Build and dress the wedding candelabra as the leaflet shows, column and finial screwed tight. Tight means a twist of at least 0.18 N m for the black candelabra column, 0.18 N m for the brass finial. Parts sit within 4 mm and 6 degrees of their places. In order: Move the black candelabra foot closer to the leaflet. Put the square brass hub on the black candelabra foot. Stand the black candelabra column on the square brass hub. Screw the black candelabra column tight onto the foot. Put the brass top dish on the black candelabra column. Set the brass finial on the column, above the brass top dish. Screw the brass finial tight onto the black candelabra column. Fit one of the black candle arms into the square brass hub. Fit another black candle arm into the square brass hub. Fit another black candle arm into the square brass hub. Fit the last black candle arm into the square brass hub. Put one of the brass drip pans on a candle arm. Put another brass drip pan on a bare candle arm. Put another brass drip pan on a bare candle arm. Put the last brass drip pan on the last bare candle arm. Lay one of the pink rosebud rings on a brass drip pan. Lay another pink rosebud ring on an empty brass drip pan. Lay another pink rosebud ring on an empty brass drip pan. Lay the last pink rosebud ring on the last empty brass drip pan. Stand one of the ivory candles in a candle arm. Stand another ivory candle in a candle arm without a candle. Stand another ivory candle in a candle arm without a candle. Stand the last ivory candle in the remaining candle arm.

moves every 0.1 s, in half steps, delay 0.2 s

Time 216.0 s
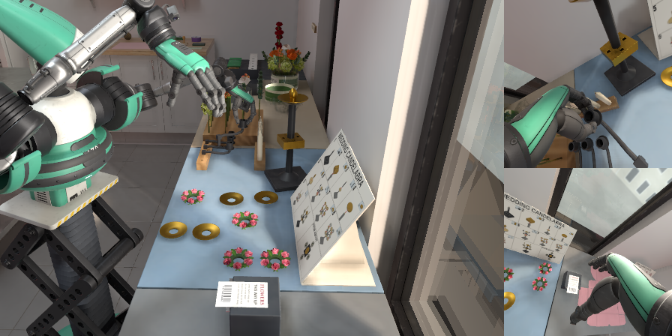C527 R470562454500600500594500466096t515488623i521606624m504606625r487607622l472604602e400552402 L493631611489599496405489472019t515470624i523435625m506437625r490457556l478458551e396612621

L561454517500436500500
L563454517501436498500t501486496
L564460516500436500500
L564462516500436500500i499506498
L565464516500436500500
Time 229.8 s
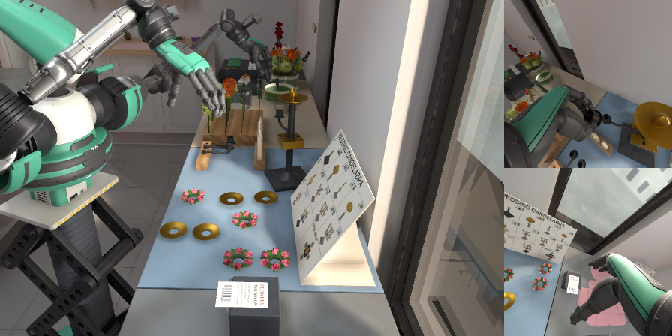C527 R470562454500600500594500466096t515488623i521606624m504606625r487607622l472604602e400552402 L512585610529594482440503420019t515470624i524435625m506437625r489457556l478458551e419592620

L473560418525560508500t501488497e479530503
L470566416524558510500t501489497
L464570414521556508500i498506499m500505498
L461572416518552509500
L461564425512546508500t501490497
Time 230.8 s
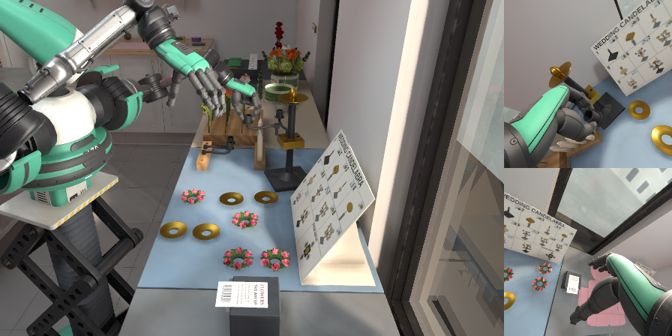C527 R470562454500600500594500466096t515488623i521606624m504606625r487607622l472604602e400552402 L496614572510599501401510503020t515471624i524436625m507437625r489457556l478458551e407604622

Lt501490497i499505499m499505498
Lt501488497i499506499m499506498
Lt501487496i499507498
Lt501486496i499508497m500507497
Lt501487497i499508498
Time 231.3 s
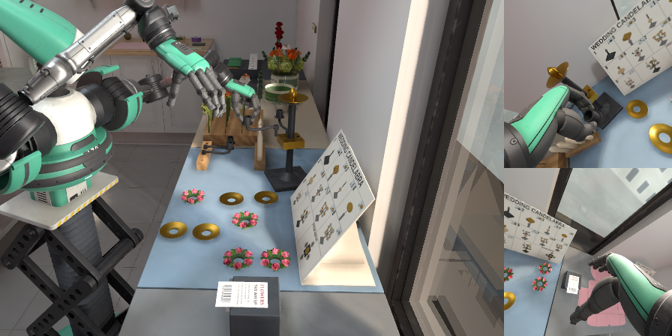C527 R470562454500600500594500466096t515488623i521606624m504606625r487607622l472604602e400552402 L496614572510599501401510502019t515470624i524435626m506437625r489457556l478458551e407604622

L509500500503500499500
L519502503504500497500t501486496i498508498
L525504503505500498500t501487497i498507498
L527506504506500496500t501489497m500506498
L520508501t501490497i499506498m500505498
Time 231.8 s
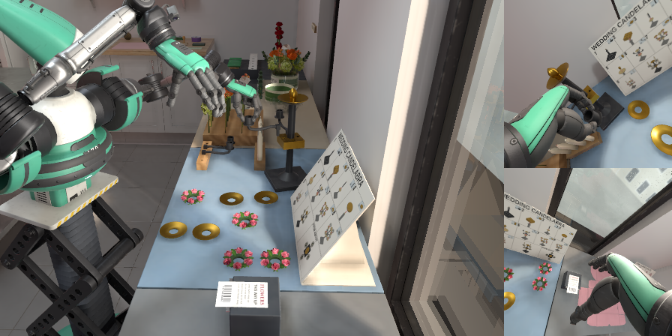C527 R470562454500600500594500466096t515488623i521606624m504606625r487607622l472604602e400552402 L498615572511599502401511503019t515470624i524436626m506437625r489457556l478458551e408602622

L509512500t501491497
L502510501t501491498i499505499
L500506500t501489497
L500504500t501487496i499507498m500506497
L500506500t501487497m500506498
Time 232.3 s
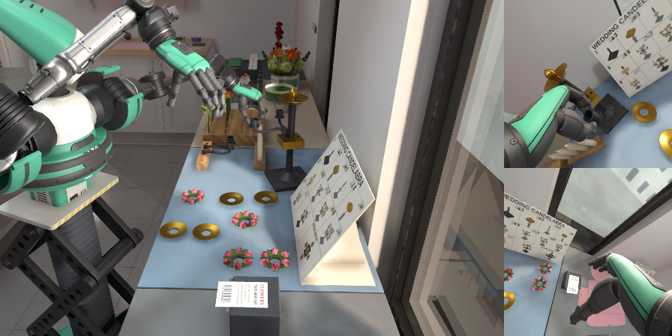C527 R470562454500600500594500466096t515488623i521606624m504606625r487607622l472604602e400552402 L502617573512599505401512503020t515471624i524435626m506437625r489457556l478458551e410601622

L500506500t501488497
L500504500
L502504501
L502506501
L502508501t501490498i499506499m500505498
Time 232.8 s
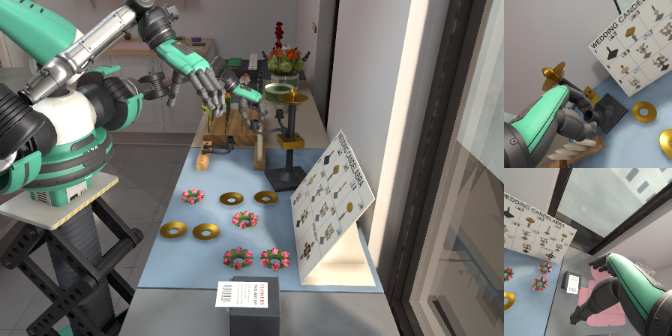C527 R470562454500600500594500466096t515488623i521606624m504606625r487607622l472604602e400552402 L502619573512599505401512503019t515471624i524436625m506437625r489457556l478458551e409601622

L504508502
L504506502i499505499
Lt501491498m500504499
Lt501493499i499504499m500503499
Lt500494499i499503499r500500501l501500501
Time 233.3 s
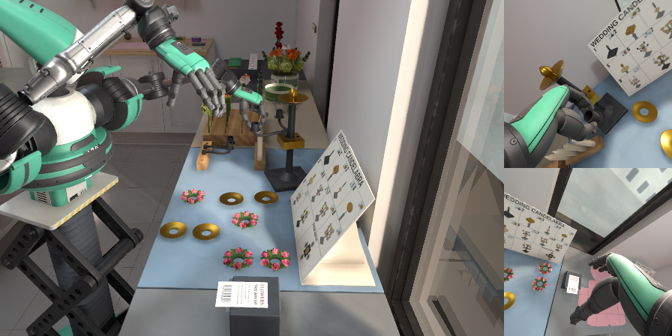C527 R470562454500600500594500466096t515488623i521606624m504606625r487607622l472604602e400552402 L503621573512599505401512503020t515471625i524436626m506437625r489457556l478458551e409601622

Lt500496499m500502499r500501502l501501502
Lt500496499i500502499r500501503
Lt500497499m500501499r500501503l501501503
L500506500r500501503
L502514501t500494498i499503499m500503499
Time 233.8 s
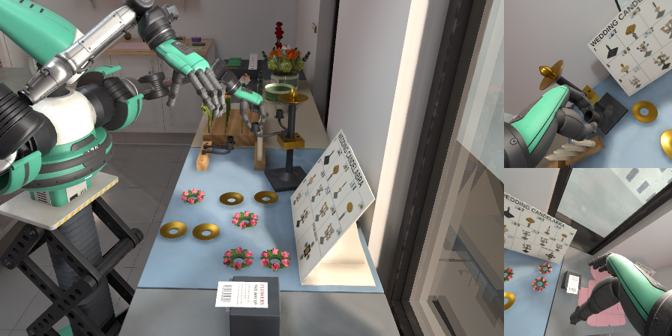C527 R470562454500600500594500466096t515488623i521606624m504606625r487607622l472604602e400552402 L503621573512599505401512503021t515472625i524435626m506437625r490458558l478459553e409601622

L502518501t500490498i499505499m500504499r500501500
L500516500t501487497i499506499m500506498r500499498l500500498
L500510500t501486496i499507498m499506497
Lt501487497m499505498r500499497
Lt501489497i499505498m500504498l500499498
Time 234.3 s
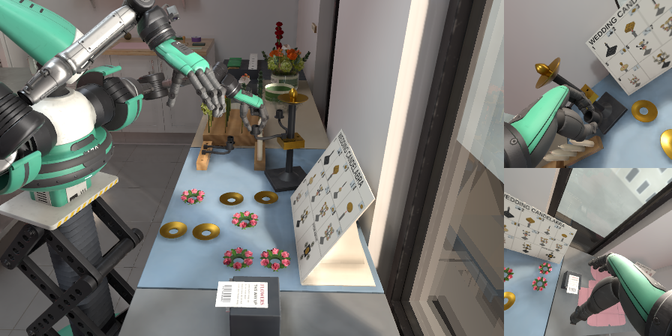C527 R470562454500600500594500466096t515488623i521606624m504606625r487607622l472604602e400552402 L503624573512599505401512503020t515472625i524436626m507438625r490458559l479459554e408601622

Li499504499m500503499r500499498
hold
Lt500493499i500502500m500502500
Lt500499500i500501500m500501500r500501501l500500501
Lt500501500i500499500m500499500l500501501
Lt500501500m500498500
Lt500501500i500497500m500497500
Lt500502500i500497500m500497500
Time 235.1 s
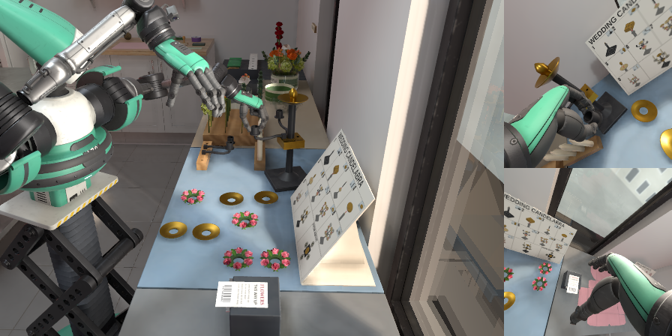C527 R470562454500600500594500466096t515488623i521606624m504606625r487607622l472604602e400552402 L503624573512599505401512503022t515473625i524436625m506437625r490458557l478459552e408601622

L500500500t500507500i500492500m500492500r500500502l501500502
Lt500507499m500492500r500502503
Lt500504499r500501506l501501505
Lr500501505
Lt500499500r500500504l500501504
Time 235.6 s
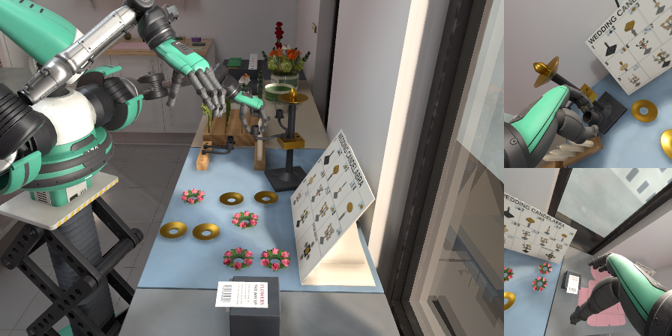C527 R470562454500600500594500466096t515488623i521606624m504606625r487607622l472604602e400552402 L504625573512599505401512503035t515479625i524429625m506430625r490459559l478459554e408601622

hold
Lr500500502
Ll501500501
hold
L500494500
L500480500
L498458499e515494496
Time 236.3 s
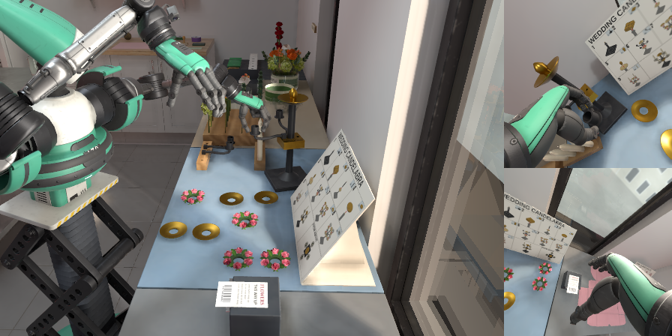C527 R470562454500600500594500466096t515488623i521606624m504606625r487607622l472604602e400552402 L504625573512599505401512503038t515480624i524427625m506427625r490460566l479461559e408601622

L498434499e525490494
L498412499
L498396499
L498392499
L499402497
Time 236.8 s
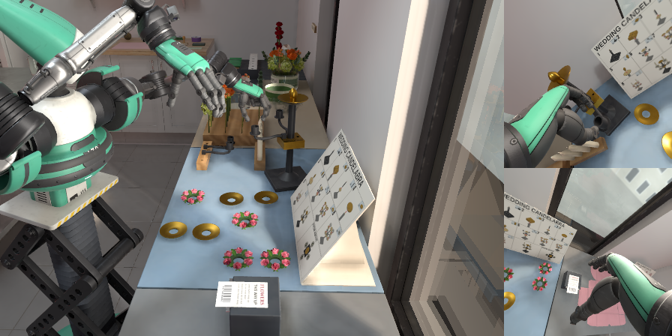C527 R470562454500600500594500466096t515488623i521606624m504606625r487607622l472604602e400552402 L503609573512599505401512503038t515480624i524427625m506427625r490460566l479461559e414597621

L499426497
L498462499
hold
hold
hold
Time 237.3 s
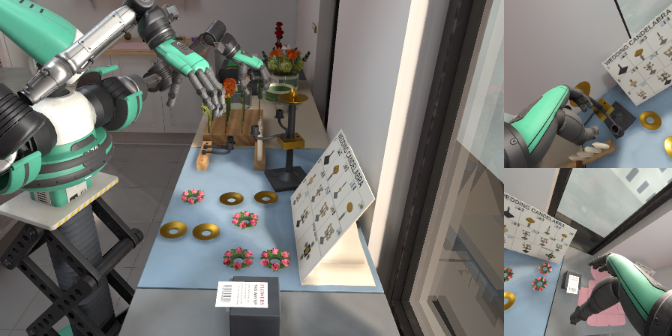C527 R470562454500600500594500466096t515488623i521606624m504606625r487607622l472604602e400552402 L503591573512599505401512503038t515480624i524427625m506427625r490460566l479461559e419590620

hold
B499501499
L500498500 B493505497
B485510493
B476516490
B469522486
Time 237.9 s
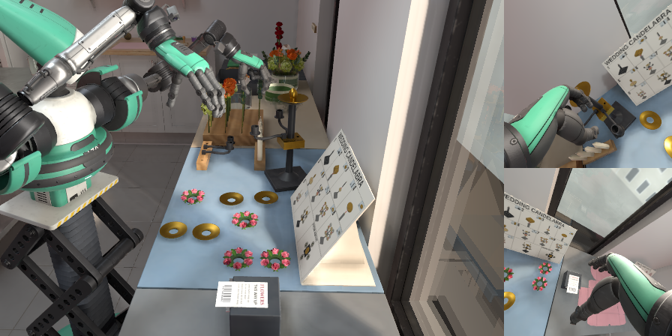C527 R469563454500600500594500465096t515488623i521606624m504606625r487607622l472604602e397552404 L503591573512599505401512503038t515480624i524427625m506427625r490460566l479461559e418590622

B463526484
B461527483
B461527483
B464525484
B468522485
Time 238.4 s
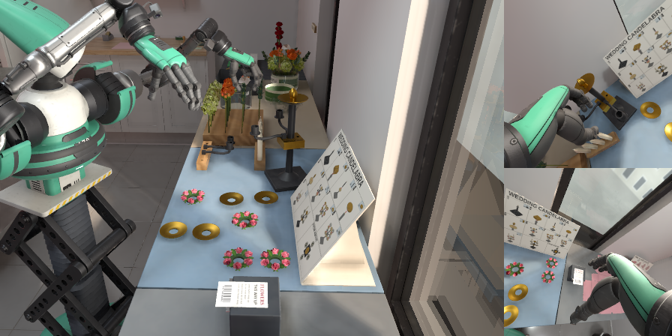C527 R453562468500600500592500460096t515488623i521606624m504606625r487607622l472604602e379552421 L494591585513599504401512508038t515480624i524427625m506427625r490460566l479461559e412590637

B475517489
B483512492
hold
B503503499
B514505500
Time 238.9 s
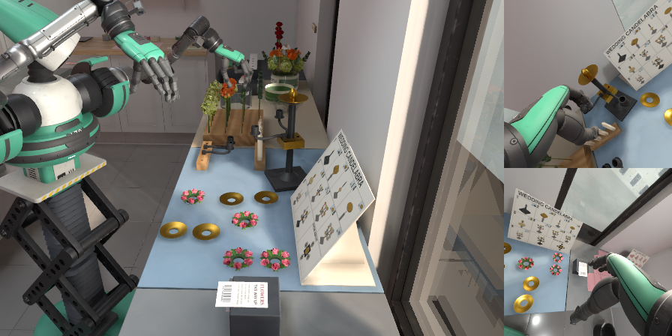C527 R442562478500600499590499457096t515488623i521606624m504606625r487607622l472604602e368552431 L488591593513599503402513513038t515480624i524427625m506427625r490460566l479461559e409590647

B524510500
B531514500
B534516500
B533515500
B529513500
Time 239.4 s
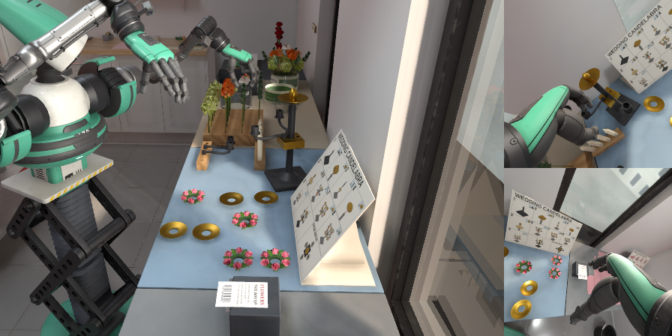C527 R451562476501600500590499456096t515488623i521606624m504606625r487607622l472604602e377552431 L497590591513599504402513513038t515480624i524427625m506427625r490460566l479461559e418590646

B522510500
B513506500
hold
hold
hold
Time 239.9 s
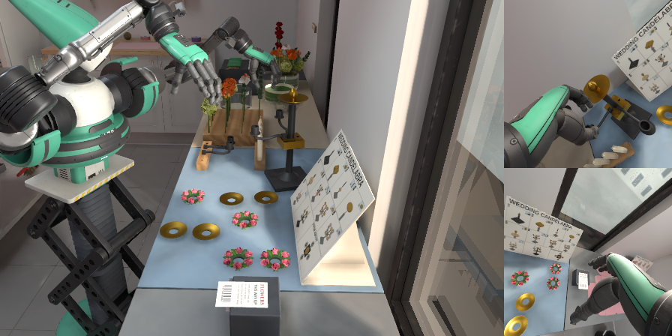C527 R468562476500600500590500457096t515488623i521606624m504606625r487607622l472604602e392552431 L513591591512599504402512513038t515480624i524427625m506427625r490460566l479461559e433590646

hold
hold
hold
hold
hold
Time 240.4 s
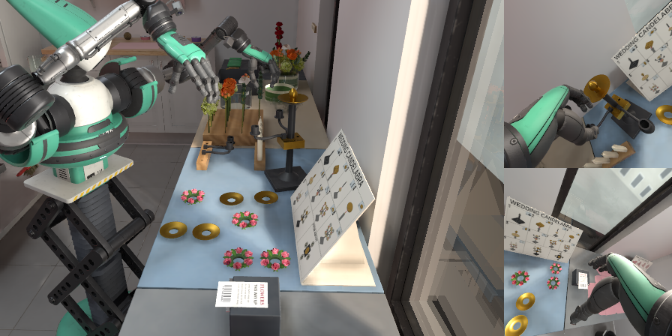C527 R466562476500600500590500457096t515488623i521606624m504606625r487607622l472604602e391552431 L512591591513599504402512513038t515480624i524427625m506427625r490460566l479461559e433590646

hold
L486518515499502502500
L474542534500502504500
L464562551500502509500
L458570559500504509500
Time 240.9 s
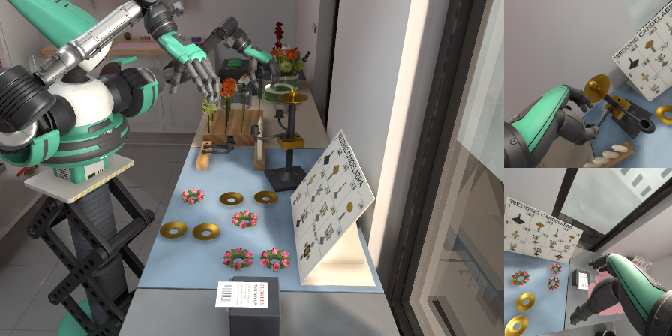C527 R466562476500600500590500457096t515488623i521606624m504606625r487607622l472604602e391552431 L511592592512599504402512513038t515480624i524427625m506427625r490460566l479461559e432592647

L452574561499504511500e428568511
L452576561499504511500e424568505
L453576559499504511500e426564497
L456576558499506511500e426556493
L456576558500506509500e423546489
